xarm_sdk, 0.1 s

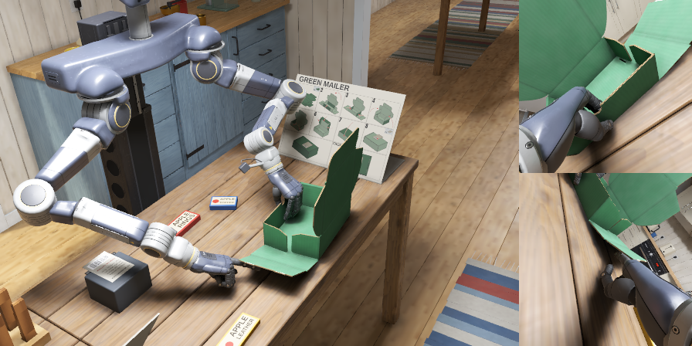R 477 -260 -5, 27 0 -96, 63 76 17, 0, tips 38 83 86, 27 144 97, 5 40 64, -10 38 59, -21 38 54. L 456 64 29, -2 -5 -100, -100 7 2, 0, tips 16 -39 123, 21 -52 126, 5 -50 125, -13 -46 121, -28 -49 109. Base. Camera 1187 -1051 959, -51 70 -50, 82 56 -6
right.set_servo_cartesian([476.7, -260.3, -5.4, 169.8, 12.0, 138.3])
right.set_gripper_position(0)
right.move_thumb(37.6, 82.7, 86.1)
right.move_index(26.6, 143.6, 96.7)
right.move_middle(5.2, 39.9, 64.2)
right.move_ring(-10.2, 38.0, 58.6)
right.move_little(-21.0, 37.6, 54.4)
left.set_servo_cartesian([456.1, 64.2, 29.2, 179.0, -3.2, -94.2])
left.set_gripper_position(0)
left.move_thumb(16.2, -39.0, 123.4)
left.move_index(21.4, -51.5, 125.6)
left.move_middle(5.1, -49.8, 124.5)
left.move_ring(-12.7, -46.4, 121.0)
left.move_little(-27.7, -48.9, 109.2)
base.move(0.0, 0.0, 0.0)

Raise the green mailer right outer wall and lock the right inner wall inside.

right.set_servo_cartesian([476.0, -254.1, 7.3, 170.1, 11.6, 138.8])
right.move_thumb(37.2, 82.8, 86.1)
right.move_index(26.8, 143.3, 96.9)
right.move_middle(5.3, 39.4, 64.6)
right.move_ring(-10.2, 37.3, 58.8)
right.move_little(-20.2, 37.4, 54.4)
left.set_servo_cartesian([454.2, 63.9, 18.1, 179.7, -3.0, -94.5])
left.move_thumb(17.0, -72.0, 105.4)
left.move_index(18.4, -27.0, 112.1)
left.move_middle(5.0, -43.7, 121.2)
left.move_ring(-11.0, -42.2, 118.7)
left.move_little(-27.7, -48.8, 109.2)
